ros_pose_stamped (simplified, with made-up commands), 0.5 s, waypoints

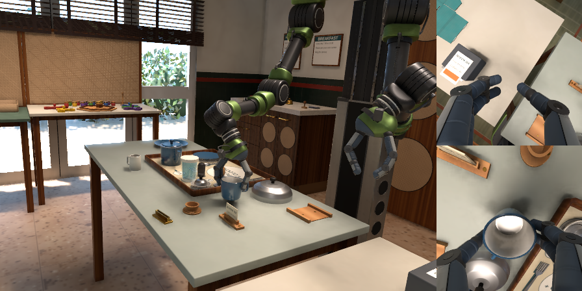R 578 30 71, 2 1 -100, 47 -88 0, 66, tips 0 -41 145, 12 42 147, -12 41 147. L 482 454 230, 37 22 -91, 50 -87 0, 26, tips 0 22 145, 12 -21 146, -12 -21 147. Base. Camera 1174 932 448, -50 -84 -23, -87 50 5
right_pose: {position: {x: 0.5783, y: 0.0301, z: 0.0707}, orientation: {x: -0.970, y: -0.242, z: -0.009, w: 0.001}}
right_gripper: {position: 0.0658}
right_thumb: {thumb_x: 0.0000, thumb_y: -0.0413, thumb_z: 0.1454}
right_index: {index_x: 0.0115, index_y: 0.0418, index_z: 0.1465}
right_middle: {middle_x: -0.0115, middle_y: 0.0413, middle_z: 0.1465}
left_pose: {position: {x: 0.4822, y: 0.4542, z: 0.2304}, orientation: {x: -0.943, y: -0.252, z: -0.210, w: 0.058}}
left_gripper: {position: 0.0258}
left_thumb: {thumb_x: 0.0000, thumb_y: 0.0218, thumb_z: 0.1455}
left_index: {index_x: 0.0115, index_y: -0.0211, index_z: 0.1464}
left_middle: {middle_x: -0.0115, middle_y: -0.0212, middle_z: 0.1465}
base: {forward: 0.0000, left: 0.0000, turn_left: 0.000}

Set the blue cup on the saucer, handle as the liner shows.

right_pose: {position: {x: 0.6315, y: -0.0078, z: 0.1716}, orientation: {x: -0.946, y: -0.314, z: -0.087, w: 0.004}}
right_gripper: {position: 0.0508}
right_thumb: {thumb_x: 0.0000, thumb_y: -0.0319, thumb_z: 0.1446}
right_index: {index_x: 0.0115, index_y: 0.0345, index_z: 0.1458}
right_middle: {middle_x: -0.0115, middle_y: 0.0337, middle_z: 0.1457}
left_pose: {position: {x: 0.4816, y: 0.4541, z: 0.2308}, orientation: {x: -0.943, y: -0.252, z: -0.210, w: 0.058}}
left_gripper: {position: 0.0261}
left_thumb: {thumb_x: 0.0000, thumb_y: 0.0223, thumb_z: 0.1454}
left_index: {index_x: 0.0115, index_y: -0.0218, index_z: 0.1464}
left_middle: {middle_x: -0.0115, middle_y: -0.0210, middle_z: 0.1466}
base: {forward: 0.0000, left: -0.0002, turn_left: 0.000}
